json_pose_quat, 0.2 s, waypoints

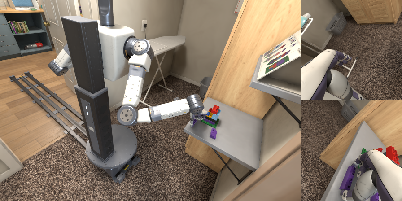R 126 -585 19, -1 -14 -99, 100 -7 0, 39, tips 15 9 125, 15 84 125, 6 43 73, -10 40 65, -21 39 59. L 320 300 -10, 0 0 -100, -77 64 0, 96, tips 15 12 123, 21 -106 124, 4 -106 125, -13 -107 122, -28 -104 102. Camera -552 -631 610, 71 37 -60, 53 -85 10
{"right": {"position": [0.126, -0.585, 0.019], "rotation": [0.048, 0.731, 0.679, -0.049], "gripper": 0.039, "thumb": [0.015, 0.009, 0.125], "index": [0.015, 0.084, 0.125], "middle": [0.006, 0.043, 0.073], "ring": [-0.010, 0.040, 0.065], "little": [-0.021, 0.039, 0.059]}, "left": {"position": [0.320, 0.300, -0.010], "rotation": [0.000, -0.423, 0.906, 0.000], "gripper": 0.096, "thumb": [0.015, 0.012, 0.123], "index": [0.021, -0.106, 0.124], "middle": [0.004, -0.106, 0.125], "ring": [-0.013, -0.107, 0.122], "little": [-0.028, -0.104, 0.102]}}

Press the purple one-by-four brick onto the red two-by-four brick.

{"right": {"gripper": 0.023, "thumb": [0.017, 0.039, 0.120], "index": [0.018, 0.055, 0.121], "middle": [0.006, 0.043, 0.071], "ring": [-0.010, 0.040, 0.063], "little": [-0.020, 0.039, 0.057]}}
